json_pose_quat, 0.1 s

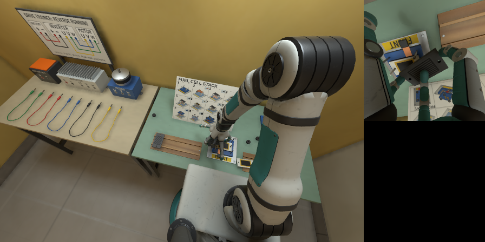R 399 99 106, 0 0 -100, 92 38 0, 144, tips 0 -119 127, 56 -17 147, 69 95 129, 2 -4 136, -56 -16 147. Base. Camera 8 204 909, 50 13 -86, 25 -97 0
{"arm": {"position": [0.399, 0.099, 0.106], "rotation": [0.003, -0.557, -0.831, -0.001], "gripper": 0.144, "thumb": [0.000, -0.119, 0.127], "index": [0.056, -0.017, 0.147], "middle": [0.069, 0.095, 0.129], "ring": [0.002, -0.004, 0.136], "little": [-0.056, -0.016, 0.147]}, "base": [0.000, 0.000, 0.000]}

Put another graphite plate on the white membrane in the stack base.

{"arm": {"position": [0.406, 0.060, 0.106], "rotation": [0.000, -0.630, -0.776, 0.003], "thumb": [0.000, -0.119, 0.128], "index": [0.043, -0.015, 0.146], "ring": [0.002, -0.004, 0.137], "little": [-0.043, -0.014, 0.146]}}
